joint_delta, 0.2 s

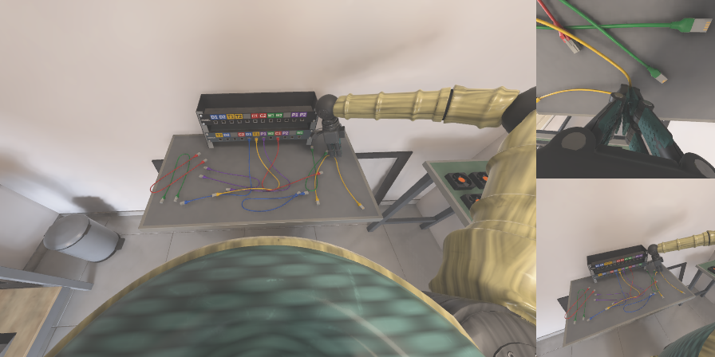R joints 102 49 61 105 -94 -91 -15, 700 -334 53, -13 -36 -92, 94 -35 1, 3. Torso joints 731. Base. Head -3 54. Camera 124 -5 670, 59 -3 -81, -5 -100 0

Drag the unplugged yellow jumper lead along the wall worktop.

R529513513505512471454497 B500500500
